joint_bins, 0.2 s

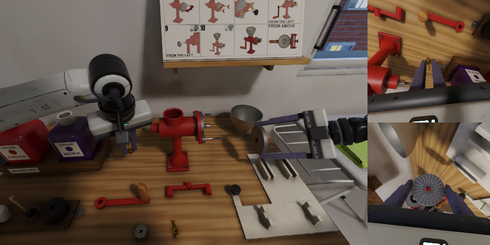R joints 90 83 -104 97 -28 46 -129, 502 -294 119, 42 77 -48, -77 2 -64, 91. L joints 90 28 -81 103 -106 101 94, 504 120 124, 28 12 -95, -39 92 0, 16. Torso joints 355. Base. Head -6 38. Camera 156 -9 479, 79 -8 -61, -10 -100 0

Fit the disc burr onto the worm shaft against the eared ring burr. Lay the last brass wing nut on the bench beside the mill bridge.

118 127 131 144 145 98 90 162 137 114 116 139 140 126 156 0 129 128 128 128 128 128
